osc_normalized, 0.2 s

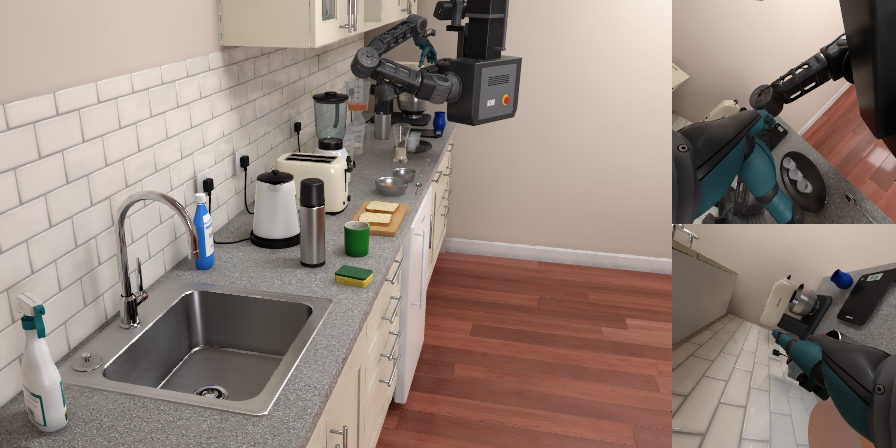R 648 74 1217, 98 19 6, 20 -94 -27, 0, tips 67 95 80, 22 47 62, 5 46 57, -12 43 52. L 261 64 1346, 0 0 -100, -32 95 0, 96, tips 15 37 106, 21 -129 107, 4 -131 108, -12 -131 105. Base. Camera -1790 2449 1733, 70 -62 -35, -67 -75 0

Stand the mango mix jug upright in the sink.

[0.000, 0.000, 0.000, 0.000, 0.000, 0.000, 1.00, 0.000, 0.000, 0.000, 0.000, 0.000, 0.000, 0.000, 0.000, 0.000, 0.000, 0.000, 0.000, 0.000, 0.000, 0.000, 0.000, 0.000, 0.000, -0.99, 0.000, 0.000, 0.000, 0.000, 0.000, 0.000, 0.000, 0.000, 0.000, 0.000, 0.000, 0.000, -0.150, 0.230, -0.042]
